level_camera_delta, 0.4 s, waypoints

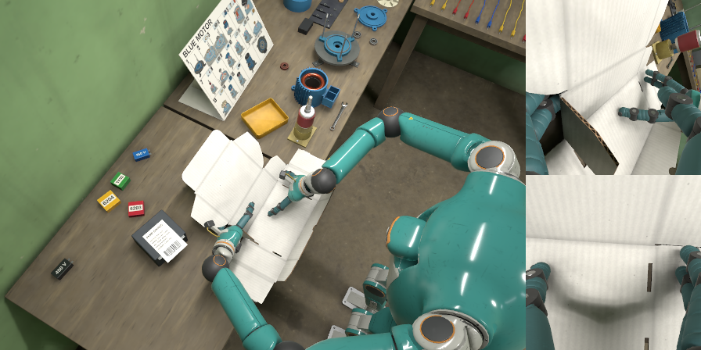R 116 1266 589, -46 86 22, 38 -4 93, 126, tips 0 -75 146, 12 74 146, -12 74 147. L -15 1208 484, 24 50 84, 63 -73 26, 93, tips 0 55 146, 12 -56 146, -12 -54 147. Base. Camera 2086, 4 89 46, 100 -5 0

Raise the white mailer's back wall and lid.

R502518502502500497491t500517505i500500501m500476506 L531505482508520552499t500499500i500504501m500500500 B500500500
